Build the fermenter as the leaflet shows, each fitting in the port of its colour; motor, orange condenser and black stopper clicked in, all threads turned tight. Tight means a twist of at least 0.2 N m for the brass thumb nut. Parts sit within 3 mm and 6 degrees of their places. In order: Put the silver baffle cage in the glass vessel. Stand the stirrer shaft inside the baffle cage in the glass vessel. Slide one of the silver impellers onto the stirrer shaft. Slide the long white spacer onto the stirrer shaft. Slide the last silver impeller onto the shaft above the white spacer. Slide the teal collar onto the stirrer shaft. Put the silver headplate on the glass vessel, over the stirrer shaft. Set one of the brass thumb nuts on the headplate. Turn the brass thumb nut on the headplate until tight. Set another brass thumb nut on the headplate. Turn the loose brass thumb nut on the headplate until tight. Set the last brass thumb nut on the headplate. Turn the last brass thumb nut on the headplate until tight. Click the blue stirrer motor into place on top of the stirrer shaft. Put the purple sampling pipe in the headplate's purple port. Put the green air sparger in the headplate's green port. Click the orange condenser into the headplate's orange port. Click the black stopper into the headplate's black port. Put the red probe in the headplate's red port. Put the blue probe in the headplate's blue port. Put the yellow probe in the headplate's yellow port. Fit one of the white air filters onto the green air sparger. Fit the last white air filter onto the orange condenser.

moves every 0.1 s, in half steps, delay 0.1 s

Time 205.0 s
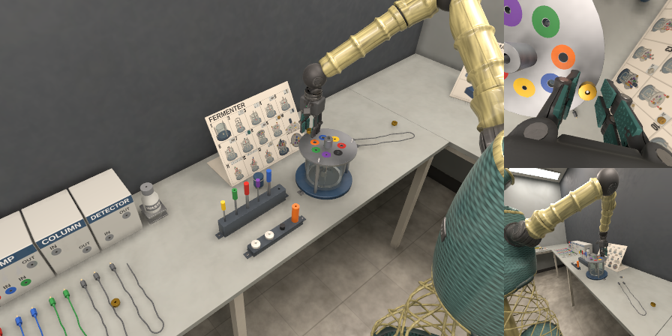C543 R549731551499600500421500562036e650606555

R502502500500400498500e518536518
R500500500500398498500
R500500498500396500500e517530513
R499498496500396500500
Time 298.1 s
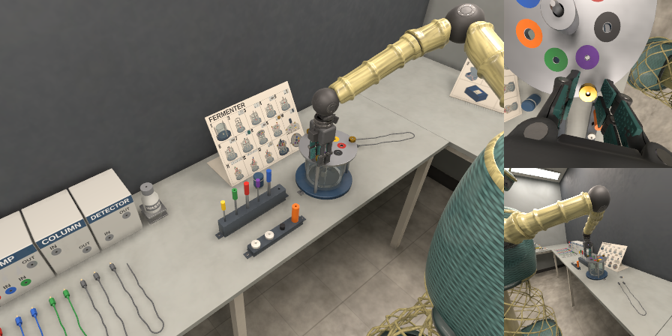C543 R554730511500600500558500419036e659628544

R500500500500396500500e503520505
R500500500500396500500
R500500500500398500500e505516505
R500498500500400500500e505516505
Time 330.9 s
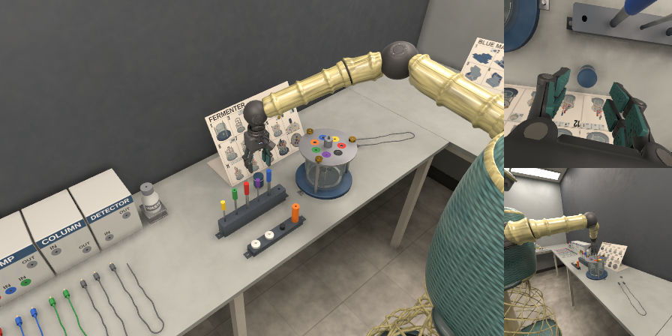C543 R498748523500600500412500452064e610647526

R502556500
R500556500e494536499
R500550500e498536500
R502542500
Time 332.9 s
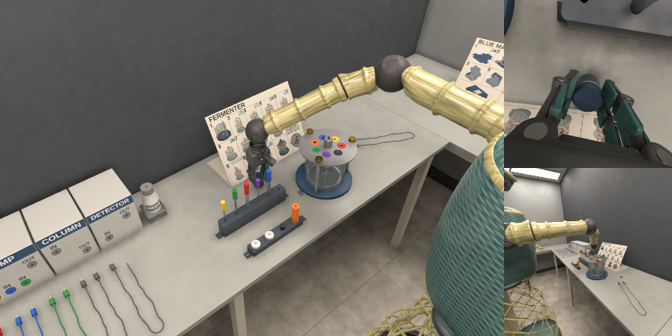C543 R498767523500600500412500452040e607658525

hold
R500480500
R502456500e512476508
R511430502e526460515
R526418505e533448519
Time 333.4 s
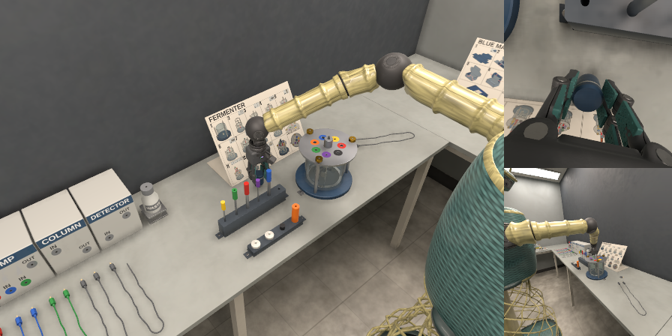C543 R498762523500600500412500452040e608655526

R541412511e544440525
R552414513e555434527
R560418513e561438528
R562418513e567442526
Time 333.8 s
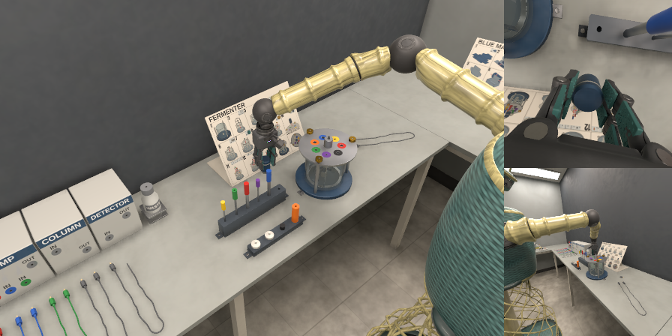C543 R507744525499600501412499452040e618642531

R565420515e569444524
R567422516e570446521
R571426517e574452521
R575432516
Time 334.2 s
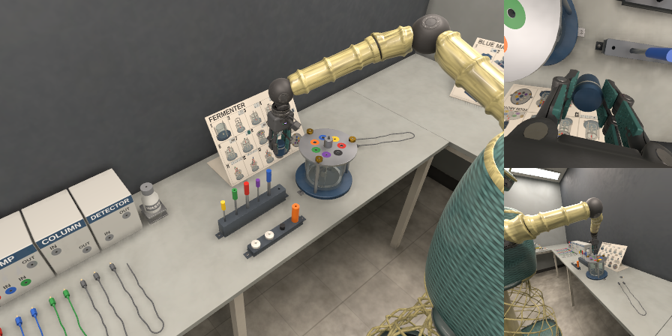C543 R521727528499600501413499452040e634630536

R580440517
R584446520e588466518
R591454521e592478519
R593460521
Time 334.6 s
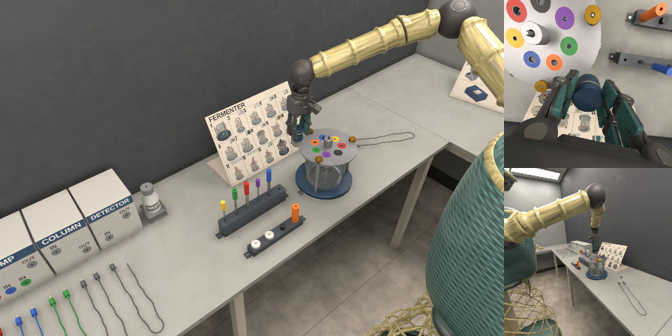C543 R538714531499600501413499452040e652620539

R586464520
R577468516e575484506
R560476511e561494505
R541482509
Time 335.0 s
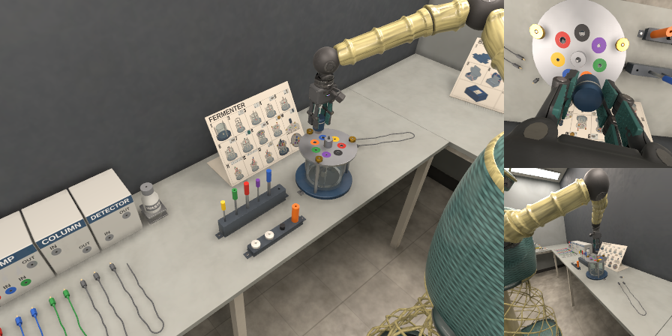C543 R557706535499600500413499452040e672616541

R521490504
R506496501500500498500
R498498498
hold
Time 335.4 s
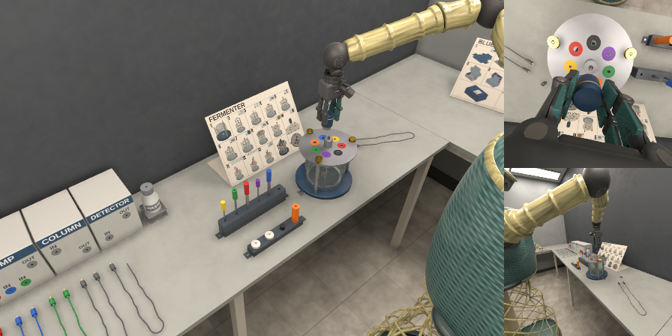C543 R563704536500600500413500451040e678615542

hold
hold
R508504488
R514512479
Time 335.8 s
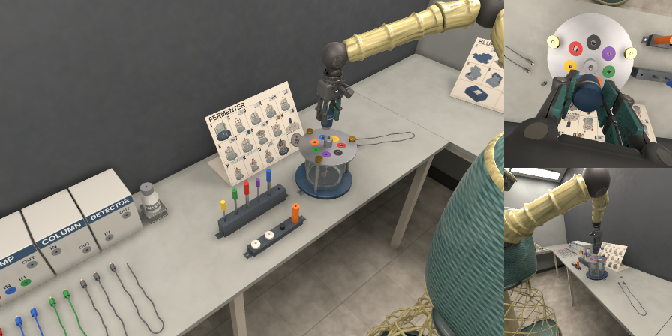C543 R562704536500600500413500452040e677615541

R514516479498500500500
R511520483
R506520490e501514506
R501518496
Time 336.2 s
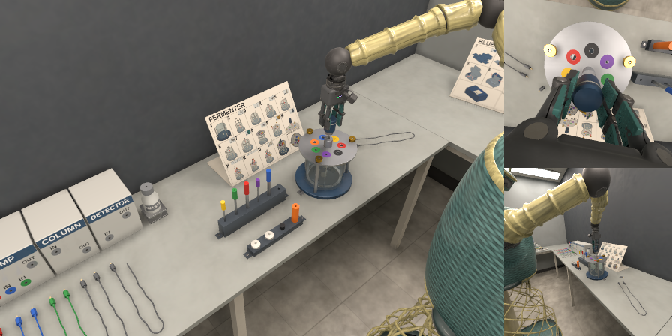C543 R565708532500600499413499452040e679615542

R500516498
R500514500
R500508500
hold
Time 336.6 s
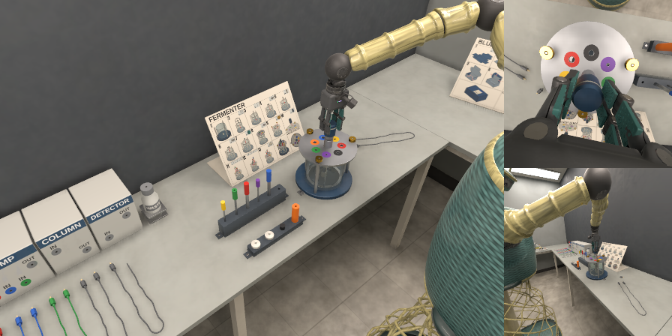C543 R565712532500600499413499452040e678617543

hold
hold
R502506498
R502516498
